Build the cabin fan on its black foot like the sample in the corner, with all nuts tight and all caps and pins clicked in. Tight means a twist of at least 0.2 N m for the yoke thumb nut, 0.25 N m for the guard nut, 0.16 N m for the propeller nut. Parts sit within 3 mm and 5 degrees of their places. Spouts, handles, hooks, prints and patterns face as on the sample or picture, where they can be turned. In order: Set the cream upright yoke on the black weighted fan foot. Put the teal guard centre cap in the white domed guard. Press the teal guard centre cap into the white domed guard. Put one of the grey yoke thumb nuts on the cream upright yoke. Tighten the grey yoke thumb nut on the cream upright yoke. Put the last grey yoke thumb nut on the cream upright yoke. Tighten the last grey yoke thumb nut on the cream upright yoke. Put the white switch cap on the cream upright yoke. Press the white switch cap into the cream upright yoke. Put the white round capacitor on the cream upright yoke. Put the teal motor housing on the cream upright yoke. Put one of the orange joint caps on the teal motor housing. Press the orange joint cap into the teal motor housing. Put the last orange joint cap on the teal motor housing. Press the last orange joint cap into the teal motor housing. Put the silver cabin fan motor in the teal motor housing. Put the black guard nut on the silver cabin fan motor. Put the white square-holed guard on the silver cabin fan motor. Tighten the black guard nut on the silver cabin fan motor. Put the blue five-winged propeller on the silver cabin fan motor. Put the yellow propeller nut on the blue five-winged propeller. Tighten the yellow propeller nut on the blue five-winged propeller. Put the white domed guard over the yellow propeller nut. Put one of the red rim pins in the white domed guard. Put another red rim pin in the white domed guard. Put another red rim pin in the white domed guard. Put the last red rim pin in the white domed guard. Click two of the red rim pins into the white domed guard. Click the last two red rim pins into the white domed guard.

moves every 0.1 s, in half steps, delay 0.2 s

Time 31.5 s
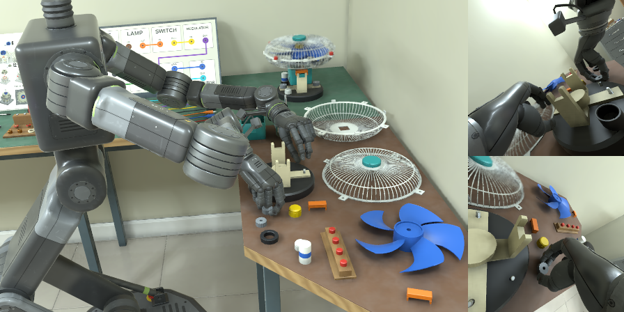C528 R509668498500600500578500437020t515528625i524563626m507563626r490541567l478539560e485599438 L535657538526579444466562571030t515476625i524431625m506431626r490460566l479461560e446631614

Rt501512496i499496498m500495497r500500497l501500498
R497494501t501514497i499496498l501500497
R497484501i499495498r500500497
R488472506m499495498r500500497l501500497
R472464513i499494498m499494498r500500497e511478510
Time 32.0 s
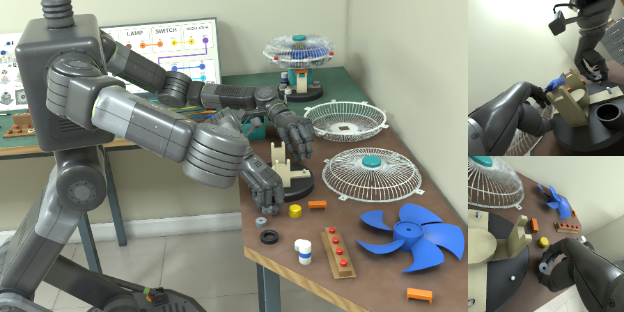C528 R509668498500600500578500437017t515530624i524562625m507563625r490541564l479539557e485599438 L535657538526579444466562571030t515476625i524431625m506431626r490460566l479461560e446631614

R452460526r500500497l500500498e525462527
R436456541r500500497l500500498e536452555
R439456559t501513496i499493498m500493498l500500498e544446580
R456458574t501515495i499492498m500493497r500501497l500501498e542438602
R485468584t501516495m500492497e535432608
